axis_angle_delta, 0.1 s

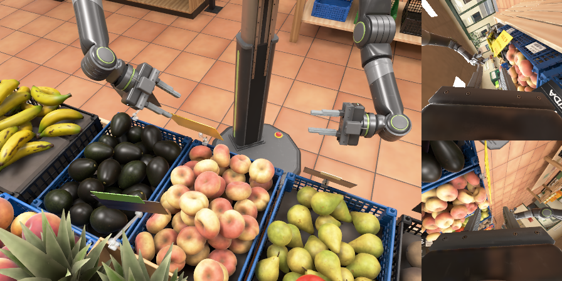R 315 -469 318, 20 70 -68, -63 63 46, 50. L 459 -99 255, -48 -87 -4, 44 -20 -88, 40. Camera 941 -562 880, -63 20 -75, 33 94 -2

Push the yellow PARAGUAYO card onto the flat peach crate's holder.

right position: -0.3 -1.0 1.8; rotation: 0.95 -0.29 0.10 0.2; gripper: 5.0
left position: 0.0 0.0 0.0
